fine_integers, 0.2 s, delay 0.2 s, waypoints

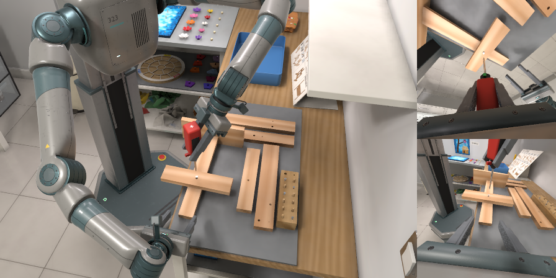R 606 -252 876, -41 75 -52, 88 48 0, 71. L 520 -117 1003, -22 -48 -85, 94 -34 -5, 42. Base. Camera 1085 -629 1818, -49 51 -71, 73 68 -1
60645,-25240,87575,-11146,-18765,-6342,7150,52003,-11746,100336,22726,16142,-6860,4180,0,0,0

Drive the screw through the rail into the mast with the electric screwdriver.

60657,-25170,87516,-11160,-18727,-6404,7150,52149,-11610,97936,22707,16113,-6843,3185,9,-21,-2
